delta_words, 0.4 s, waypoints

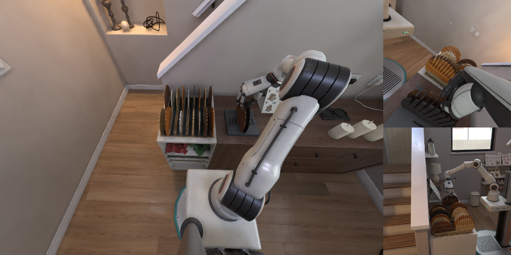R 338 612 561, 0 100 1, -100 0 2, 0, tips 21 55 176, 34 76 178, 9 76 177, -15 61 79, -31 59 72. Base. Camera 811, 0 84 54, 100 0 0

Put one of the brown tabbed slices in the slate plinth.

R right 3 down 5 near 1 tipleft 1t502513496i498493497m499495497r500500500l501500500 B500500500
